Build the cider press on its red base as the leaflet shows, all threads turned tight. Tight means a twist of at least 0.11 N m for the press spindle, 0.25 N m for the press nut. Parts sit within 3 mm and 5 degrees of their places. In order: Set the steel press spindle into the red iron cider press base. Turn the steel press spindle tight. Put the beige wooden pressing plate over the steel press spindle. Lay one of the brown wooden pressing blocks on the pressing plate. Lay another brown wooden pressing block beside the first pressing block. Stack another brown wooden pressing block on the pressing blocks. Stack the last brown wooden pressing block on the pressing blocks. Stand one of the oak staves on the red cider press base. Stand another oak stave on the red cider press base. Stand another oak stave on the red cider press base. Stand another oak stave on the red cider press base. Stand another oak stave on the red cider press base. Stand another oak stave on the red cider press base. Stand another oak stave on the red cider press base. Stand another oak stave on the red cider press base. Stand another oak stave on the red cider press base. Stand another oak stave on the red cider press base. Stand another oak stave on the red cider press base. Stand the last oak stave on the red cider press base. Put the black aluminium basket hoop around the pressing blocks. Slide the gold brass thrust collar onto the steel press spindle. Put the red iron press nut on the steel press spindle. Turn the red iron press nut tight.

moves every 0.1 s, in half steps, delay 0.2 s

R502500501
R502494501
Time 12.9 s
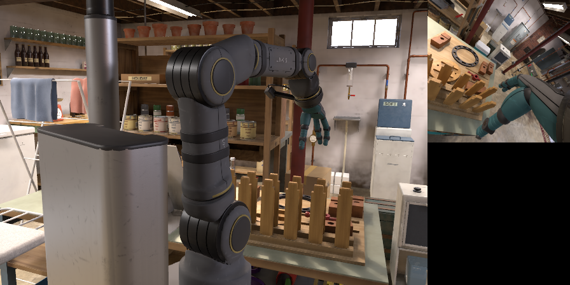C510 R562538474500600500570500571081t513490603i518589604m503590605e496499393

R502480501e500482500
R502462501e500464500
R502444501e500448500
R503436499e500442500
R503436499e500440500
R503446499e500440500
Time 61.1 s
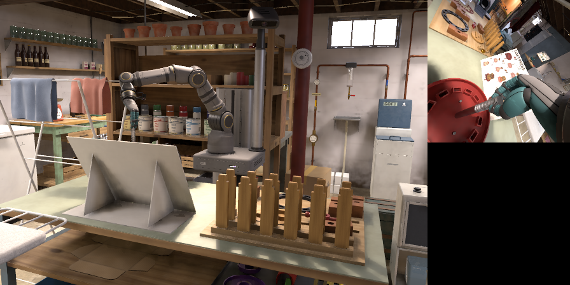C510 R416549631495600495538497408009t512528604i519550605m505550605e480497679

hold
hold
R500496500505512493500t504528487i497483492m499489494
R500498500509528488500t505533483i497480491m499486493
R501500498509564486500t506534482i497479490m499486492e536480500
R500498500505598491500
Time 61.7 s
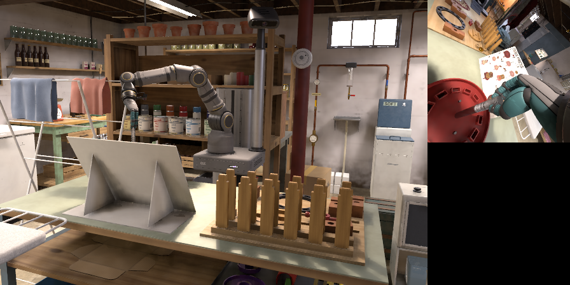C510 R416549631496600496535497406009t512528604i518551605m505549605e481496679

R502498501504624495500
R504498501501638498500
R504498499500638500500
R503498499499634502500
R503498497499628502500t509531483i493480489
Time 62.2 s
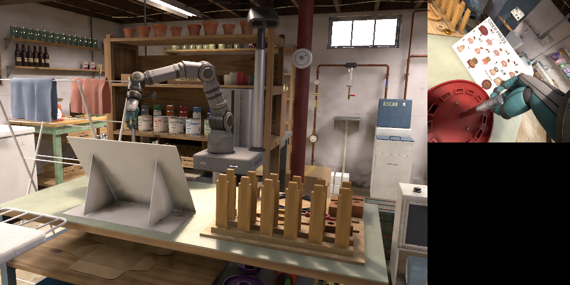C510 R416549631501600501467501406005t509531604i523549605m503548604e495488685

R501498496497626503500
R501500496497628503500e551510448
R499498496499632504500t510530483i494477488
R499496496501638504500
R498496495502644505500
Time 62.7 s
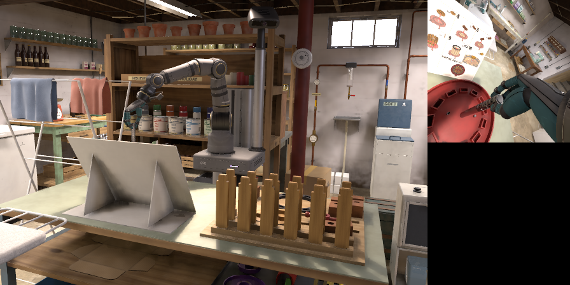C510 R417550631502600500407502464005t510531604i522551605m503547604e505488682

R498496495502646505500
R498496495503646503500t507532482m501490495
R495496496501646503500
R495498496502646501500
R494500498502632501500t504519492i497486495m501495497
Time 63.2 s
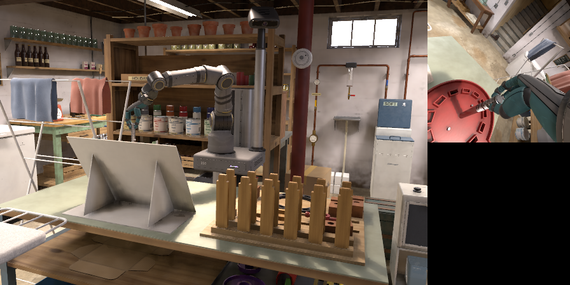C510 R417549631500600499416501554006t513530604i520551605m503545604e507504657

R496502499502602501500t501502500i500499500m500499500
R496502501502562501500t500499500i500501500m500501500
R496502501503520499500t500498500m500502500
R497502501501474498500t501498499i500501499m500502499
R497500501501424498500t501498499i500502499m500502499
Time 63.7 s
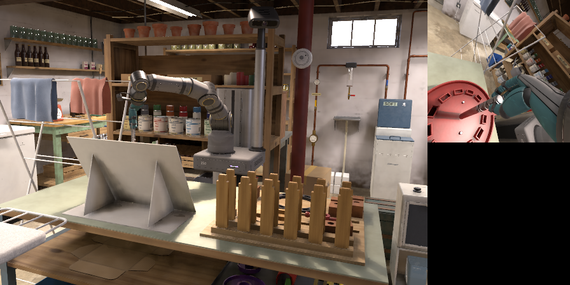C510 R417549630499600500472500596010t512528605i520553606m502547605e490517650

R499500502500384500500t501493500i500506500m500507500
R501500503500360500500i500505500m502509500
R501502503502350501500t500496501i500502501m502509501
R501504503502346501500t500499500i500499500m503504501
R502506501502344501500t500501500m502500501
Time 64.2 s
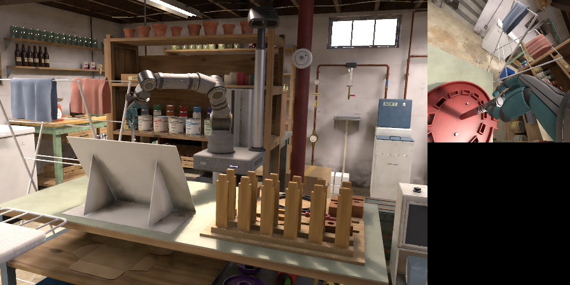C510 R416549630500600499425501566023t513521604i520558605m503556604e507502658

R502508501500342500500
R503506499500346500500
R502500501499354502500
R499494502499362504500
R497490501497364503500
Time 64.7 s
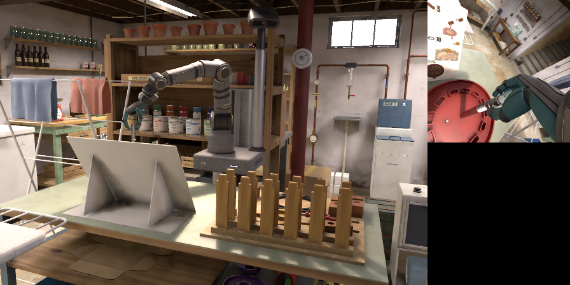C510 R417551631502600501408503461023t513522604i520557605m505557605e504487684

R496490501495362502500
R494492498495356502500
R493494495494350500500
R495496496494344500500
R497498497494344498500t500501500i500499500m500498500e379580441
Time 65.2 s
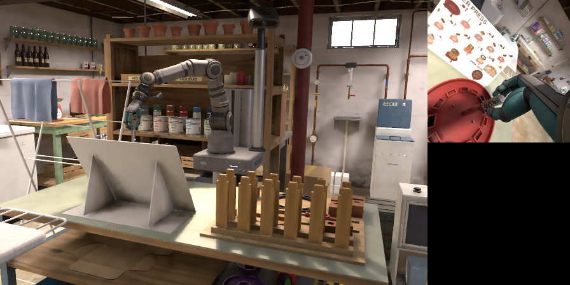C510 R417550631500600503465503406023t513522604i520557605m505557605e492489684

R498500499495370496500t500504500i500496500m500495500
R500502500495404496500t500504500m500495500
R499502502497452497500t500504500i500495500m500495500
R501502503499494497500t500504500i500496500
R501500503501546498500t500507498i499497499m500496498
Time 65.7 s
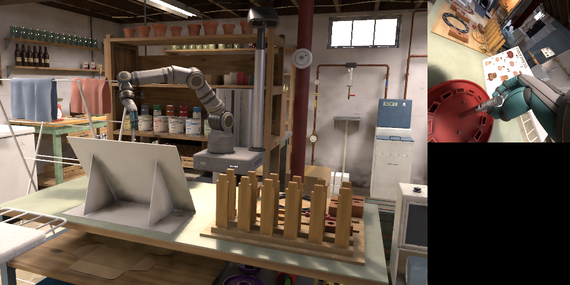C510 R416549631499600500548500413016t513525604i520554605m505553605e475502676

R502500501501594498500t502517494i498492497m499492496
R502498501500628500500t503523490i498490496m499489494
R502498501500646500500i498490496
R502498501499648502500i498490496
R502498501499646502500
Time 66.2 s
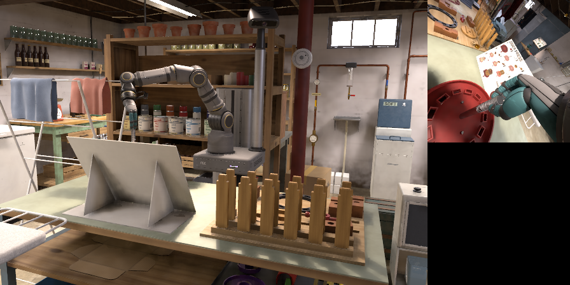C510 R416550631500600501507501400010t513529604i520551605m505550604e487492681

R502498501497640501500t503520492
R503498499497634501500t502518493i499490497m500490496
R501498496497630503500t502517494e550496486
R499500496499634504500t502516494i498490497m500490496
R499498496499642504500t502515494i498491497
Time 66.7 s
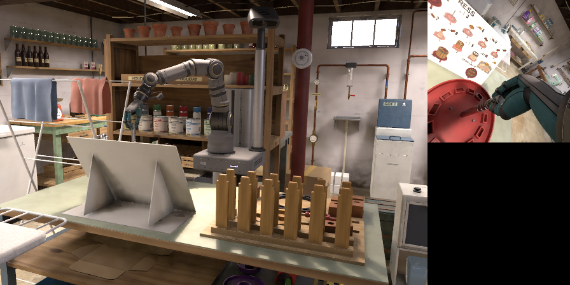C510 R417550631502600501423502436009t513530603i520552605m505551605e502487688

R499496496501650504500t502514494i498492497m499491496
R499496496502654505500t502513495i498493497m499492496
R499496497502656505500m500493497
R499496497503658503500t502515495m500493497
R499498497503658503500t503518493i499492497m500492496
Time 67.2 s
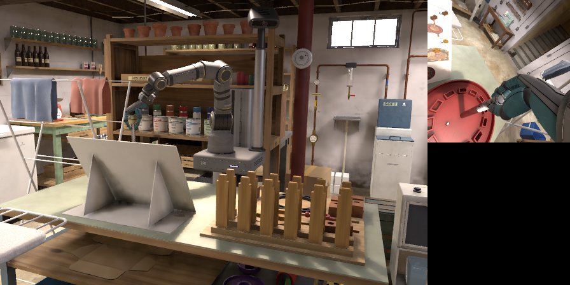C510 R417550631501600499403502525010t512528604i520551605m505550604e509496665

R499500497502648501500t502513495i499494498m500494497
R499500497503618499500t501504499i500498500m500498499
R500500500503582499500t501499500i500501500m500500499
R500500500503546499500t501498500i500502500m500501500
Rt501498500i500502500m500501500
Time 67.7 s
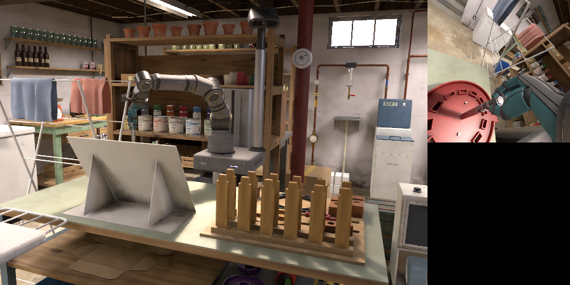C510 R417550630499600499464500593011t511528604i520552605m505551605e492515651

Rt501498500i500503500m500502500
Rt501498500
Ri500501500
Rt500498500m500502500
R499500502500498500500i500501500m500502500
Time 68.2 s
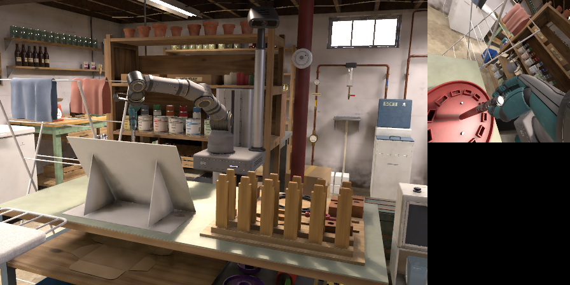C510 R417550630499600500478499597018t513524604i520555605m505554605e488518651

R499500502500488500500t500498500m500502500
R500498500500468500500
R500498500500430500500m500501500e583454505
R500498500500392500500i500501500
R501498503500366500500
R503498503500352500500
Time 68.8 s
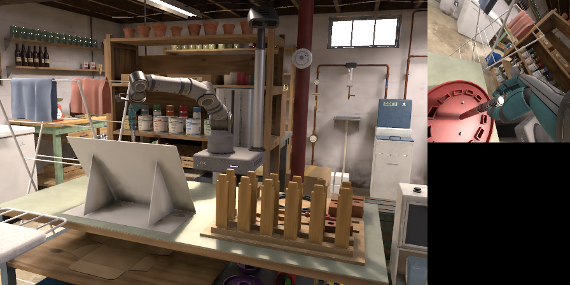C510 R416550630500600500451500587022t512522604i520556605m505557605e497512651

R503502503502346501500
R501504503502344501500
R502506501500344500500
R500506500500346500500
R500502500497354501500
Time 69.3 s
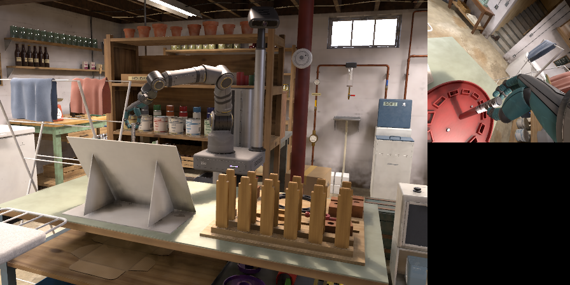C510 R417549631501600500401501516022t512522604i520557605m505557605e509492672

R499496502497364503500
R497490501497368503500
R496490501497366503500
R494492498495360502500
R493494495493352502500
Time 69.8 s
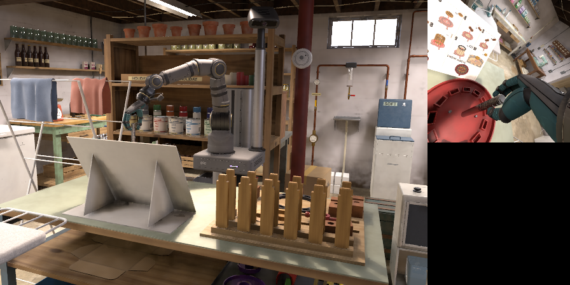C510 R417550631502600503435503424022t512522604i520557605m505557605e499487687

R493494495492346499500
R495496496492344497500
R496498499495358496500t500503500i500497500m500495500
R499500502495390496500
R499502504497434497500t500503501i500497501m500495500
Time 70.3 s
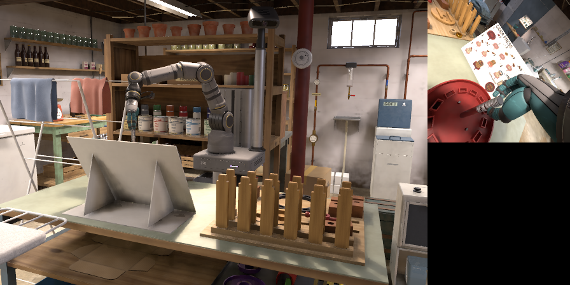C510 R416549630499600501527501404021t512522604i520556605m505556605e481496679

R501500504499478497500t500503501i500497501m500497500
R499500502498526499500t500503500i500496500e523484502
R500498500500576500500i500499499
R502500501500616500500t501508497i499497498m500496498
R502498501500640500500t502513495i499495498m500493497
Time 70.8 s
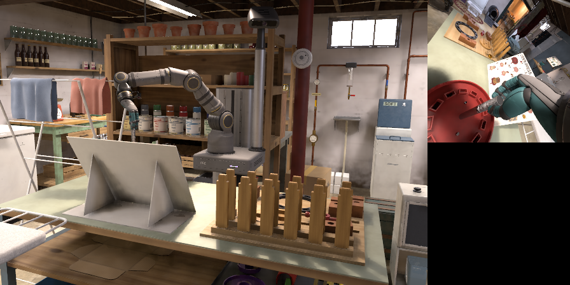C510 R416550631500600500540500408013t512526605i520552605m505551605e477499677

R503500503500648500500t503516494i499493498m500493497
R504498501500648500500t504521492i498490497m499491496
R504498501499644502500t505524489i498488495m499488494
R503498499497636501500
R503498497497630503500t505522490i498486495
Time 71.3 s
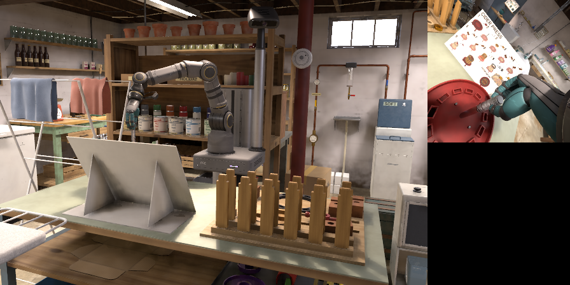C510 R417550631501600502457502410009t511529603i520552605m505550605e497488686

R502498494497632503500t504520492e550504461
R500498494499640504500t504518493i497487496m500489495
R500496494501648504500t504517493
R500496494502654505500t504516494i498490497m500491496
R500496494502656505500t504514495i498491497m500493497
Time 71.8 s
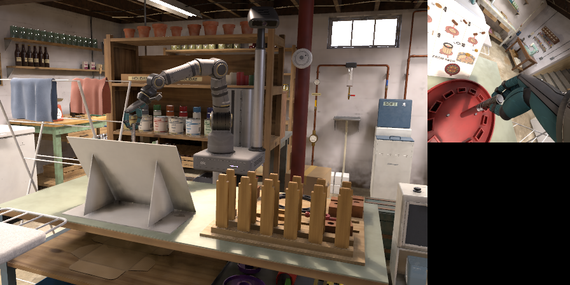C510 R417550631503600499401503487009t512529603i520552605m505549604e506489679

R498496493502656505500t503513496i499492498m500494497
R498498495503656503500t503512496m500495497
R498498495503654503500t503510497i499494498m500495498
R499500497502630501500t502505499i499498499m500498499
R499502497503596499500t501500500i500501500m500499500
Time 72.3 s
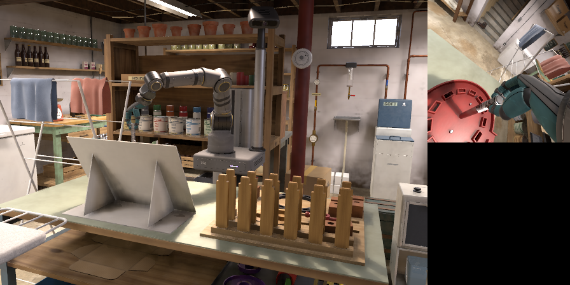C510 R417550631500600499430501572010t511528604i520551605m505549605e502508653

R498502499503550499500t501499500i500502500m500500499
R500502500503510499500t501498500i500502500m500501499
R500500500501460498500t501498500i500503500m500501499
R500498500500412500500t501497500i500504500m500503500
R500498500500376500500t501497500i500502500m500503500e615412546
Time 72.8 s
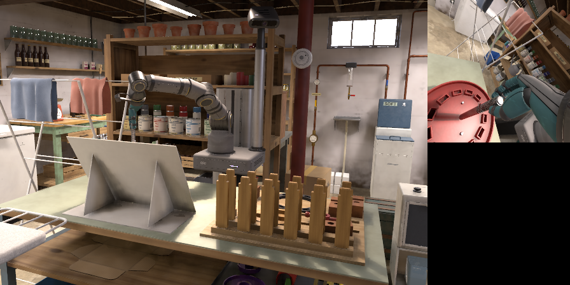C510 R417550630499600500471500596014t511525604i520553605m505552605e492515650

R502500501500356500500m500503500
R503502503502348501500m500503500
R503504503502344501500i500501500
R501504503502344501500
R502506501500344500500
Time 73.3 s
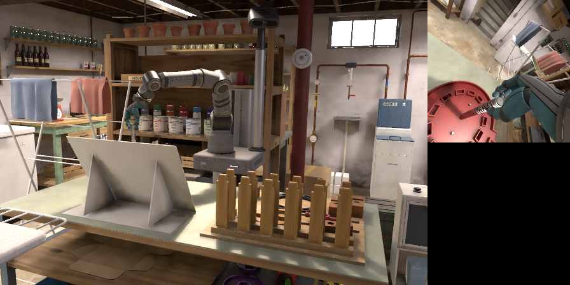C510 R417549631500600499406501535021t512523604i520556605m505556605e509497665

R501504498499350502500t501499500
R500498500497360501500
R497492501497366503500
R496490501497366503500e446504521
R494490498495358502500
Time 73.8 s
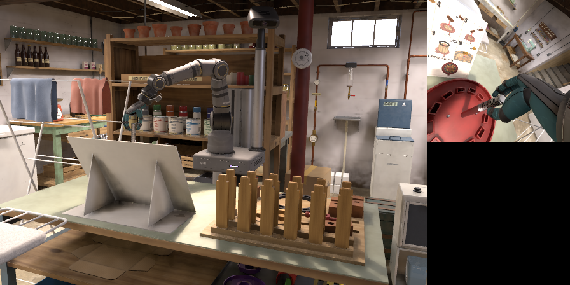C510 R417551631502600501414502449022t513522604i520557605m505557605e501487687

R495492496493352502500
R495494496494346500500
R495496496494344500500
R496498499494350498500t500503500i500497500m500497500
R497500501495380496500t500504500i500496500m500495500
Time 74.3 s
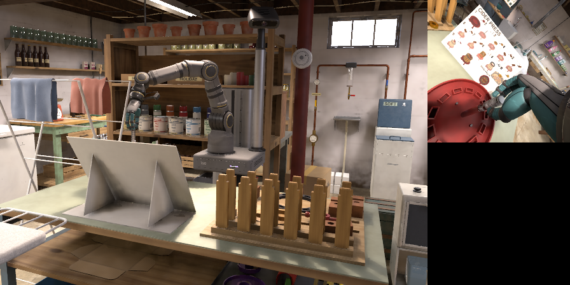C510 R417550631500600502491502400023t513522604i520557605m505557605e486492682

R499500502495416496500i500496500
R499500502497452497500t500504500i500496500m500496500
hold
Rt500505499i499497499m500497499
Rt502518494i498491497m499491496
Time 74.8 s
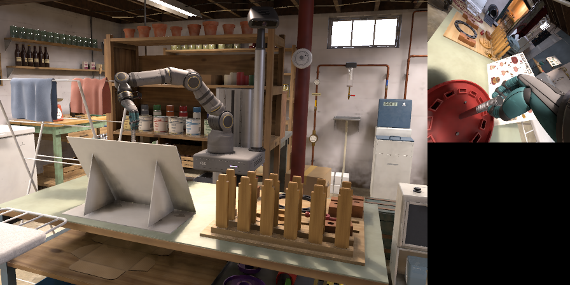C510 R416550631500600500554500416014t513526604i520552605m505552605e473502678

Rt503528486i497486494m499486492
Rt503526488i498487495m499488494
R500500500500502500500t502523490
R500500500500514500500t502522491
R500500500500532500500t502520492i498489496m501489495
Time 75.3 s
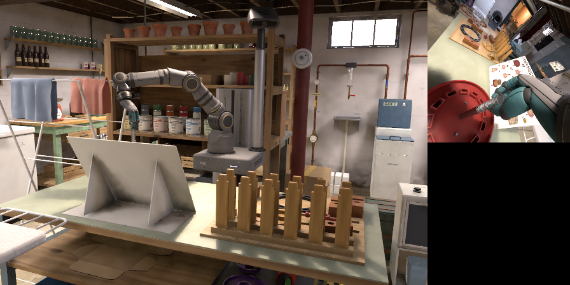C510 R416550631500600499556499417009t513529604i520550605m504550605e472503678

R500498500502570501500t501517493i498490497m501491496
R500498500502608501500t501515494i498492497m501492497
R502500501500636500500t501513495m500493497
R502500501500648500500t501512496i498494498m500494498
R503500503500650500500t501511497m500495498
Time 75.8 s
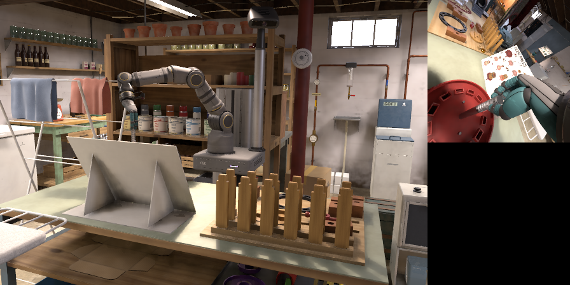C510 R416550631500600500521500402010t513528604i521550605m505550605e484494682

R501500503500648500500
R502500501497640501500
R503500499497630503500t502510497e552488508
R501500498497626503500
R501500496499630504500m499492497
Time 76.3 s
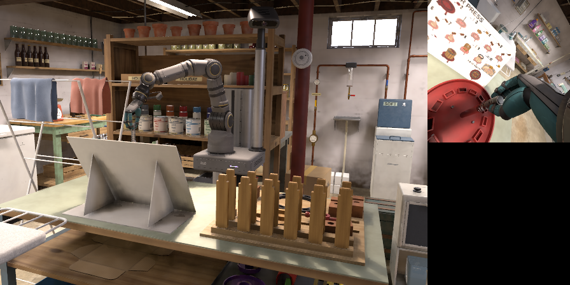C510 R417550631501600501425502434010t512529604i521551605m506552605e500486689

R499500497501640504500
R499498497502648505500
R499498497502654505500t503510497i498492498
R499498497503656503500
R499498497503656503500
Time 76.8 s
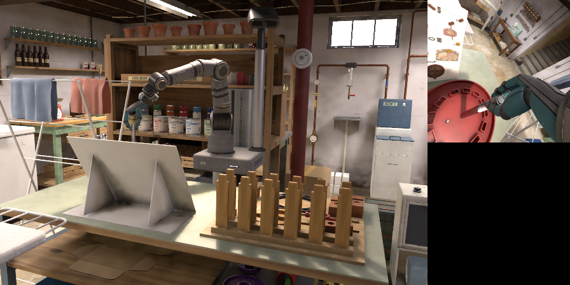C510 R417550631501600499400502509010t512528604i521551605m505550605e506491674

R499500497502656501500i499494498m500495498
R501500498502642501500t501507498i499497499m500497499
R501502498503610499500t501501500i500499500m500499500
R501502498503568499500t501499500i500501500m500500499
R500502500503524499500t501499500i500502500m500501499
